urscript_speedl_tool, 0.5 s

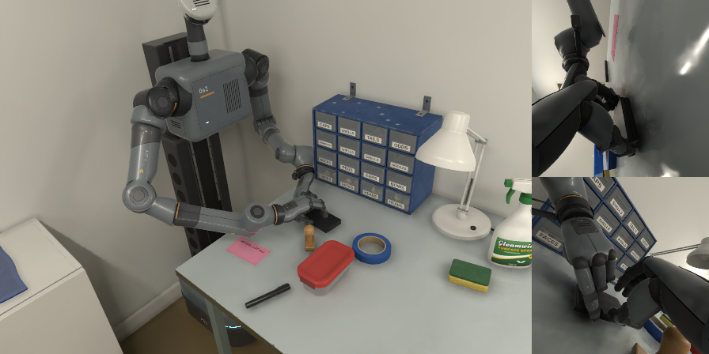R 82 803 1043, 61 76 23, 71 -65 26, 32, tips 17 22 124, 26 70 125, 6 71 125, -15 71 121. L 88 832 1091, 51 69 -51, 63 11 77, 43, tips 13 -7 125, 27 -87 126, 6 -45 64, -14 -43 56. Camera 850, -5 52 85, 100 10 0

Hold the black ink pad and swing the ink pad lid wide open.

speedl(in_tool([-0.006, -0.024, -0.008, -0.10, -0.01, 0.00]), a=5) # right
rq_move(199) # right
set_thumb([0.000, 0.003, 0.000]) # right
set_index([0.000, 0.000, 0.000]) # right
set_middle([0.000, 0.000, 0.000]) # right
set_ring([0.000, 0.000, 0.000]) # right
speedl(in_tool([-0.007, 0.000, -0.006, 0.00, 0.00, 0.00]), a=5) # left
rq_move(180) # left
set_thumb([0.000, 0.000, 0.000]) # left
set_index([0.000, 0.000, 0.000]) # left
set_middle([0.000, 0.000, 0.000]) # left
set_ring([0.000, 0.000, 0.000]) # left
